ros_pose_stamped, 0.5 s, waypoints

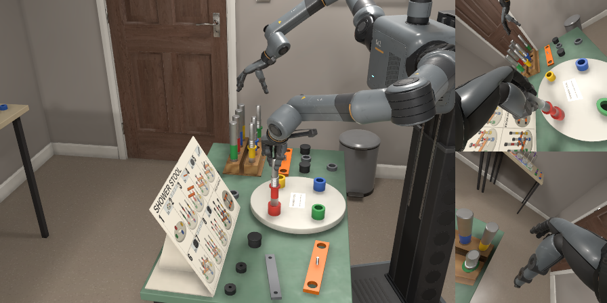R 437 -523 237, 0 -1 -100, 87 -50 1, 96, tips 17 -13 122, 29 106 123, 6 107 125, -18 107 121. L 483 74 209, 2 -4 -100, -2 100 -4, 11, tips 16 -33 122, 25 -61 125, 6 -60 124, -14 -43 56. Base. Camera 801 1314 916, -12 -88 -46, -99 15 -3
right_pose: {position: {x: 0.4375, y: -0.5229, z: 0.2368}, orientation: {x: 0.865, y: 0.501, z: -0.001, w: 0.005}}
right_gripper: {position: 0.0960}
right_thumb: {thumb_x: 0.0169, thumb_y: -0.0127, thumb_z: 0.1219}
right_index: {index_x: 0.0291, index_y: 0.1060, index_z: 0.1235}
right_middle: {middle_x: 0.0056, middle_y: 0.1070, middle_z: 0.1246}
right_ring: {ring_x: -0.0180, ring_y: 0.1068, ring_z: 0.1211}
left_pose: {position: {x: 0.4834, y: 0.0742, z: 0.2092}, orientation: {x: -0.010, y: 1.000, z: -0.019, w: 0.010}}
left_gripper: {position: 0.0106}
left_thumb: {thumb_x: 0.0161, thumb_y: -0.0332, thumb_z: 0.1221}
left_index: {index_x: 0.0247, index_y: -0.0606, index_z: 0.1245}
left_middle: {middle_x: 0.0056, middle_y: -0.0600, middle_z: 0.1236}
left_ring: {ring_x: -0.0136, ring_y: -0.0430, ring_z: 0.0558}
base: {forward: 0.0000, left: 0.0000, turn_left: 0.000}

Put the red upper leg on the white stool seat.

right_pose: {position: {x: 0.4407, y: -0.5224, z: 0.2360}, orientation: {x: 0.865, y: 0.502, z: -0.002, w: 0.004}}
left_pose: {position: {x: 0.4838, y: 0.0782, z: 0.2068}, orientation: {x: -0.010, y: 1.000, z: -0.014, w: 0.004}}
left_gripper: {position: 0.0005}
left_thumb: {thumb_x: 0.0220, thumb_y: -0.0690, thumb_z: 0.1042}
left_index: {index_x: 0.0227, index_y: -0.0393, index_z: 0.1155}
left_middle: {middle_x: 0.0056, middle_y: -0.0428, middle_z: 0.1146}
left_ring: {ring_x: -0.0136, ring_y: -0.0431, ring_z: 0.0557}
base: {forward: 0.0001, left: 0.0000, turn_left: 0.000}
